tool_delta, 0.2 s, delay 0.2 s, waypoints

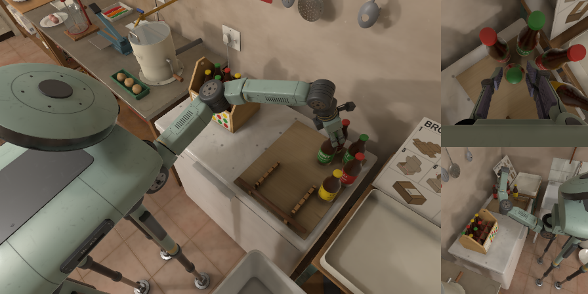R 349 766 587, 41 91 8, 20 0 -98, 46. Base. Camera 945, -7 81 59, 100 8 0

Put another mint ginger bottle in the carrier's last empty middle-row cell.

R500500500500500499460 B499500500
